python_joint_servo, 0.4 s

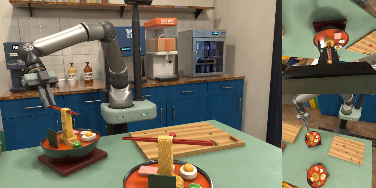R joints 20 42 -48 81 65 80 -108, 531 -382 1046, 48 28 -83, -49 87 1, 12. Torso joints 499. Base. Camera 1393 -330 1224, -93 32 -19, 33 94 -3
arm.servo_j([0.348, 0.729, -0.833, 1.405, 1.136, 1.398, -1.886])
arm.gripper.move(0.012)
torso.move(0.499)
base.move(0.000, 0.000, 0.000)

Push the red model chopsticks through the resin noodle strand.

arm.servo_j([0.329, 0.737, -0.820, 1.384, 1.141, 1.382, -1.851])
arm.gripper.move(0.011)
